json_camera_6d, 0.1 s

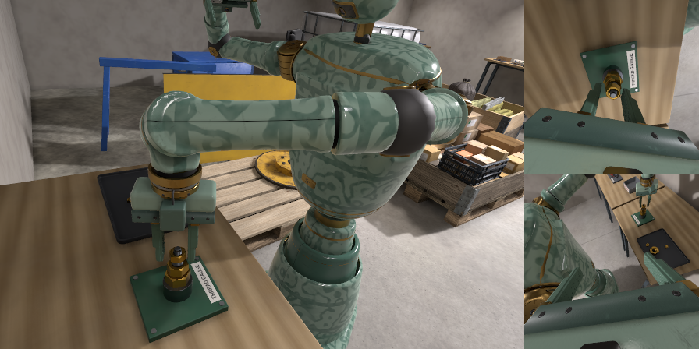R -69 -397 843, 23 93 -29, -93 12 -36, 110. L -134 120 507, -12 87 48, 98 5 17, 36. Camera 476, 13 -86 -50
{"right": {"position": [-0.069, -0.397, 0.843], "rotation": [0.297, -0.353, -0.887, -0.926, 0.120, -0.358], "gripper": 0.110}, "left": {"position": [-0.134, 0.120, 0.507], "rotation": [-0.123, -0.497, 0.859, 0.985, 0.047, 0.168], "gripper": 0.036}}

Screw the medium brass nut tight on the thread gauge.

{"right": {"position": [-0.068, -0.397, 0.843], "rotation": [0.297, -0.353, -0.887, -0.926, 0.120, -0.358], "gripper": 0.110}, "left": {"position": [-0.134, 0.120, 0.506], "rotation": [-0.580, -0.459, 0.673, 0.805, -0.197, 0.559], "gripper": 0.036}}
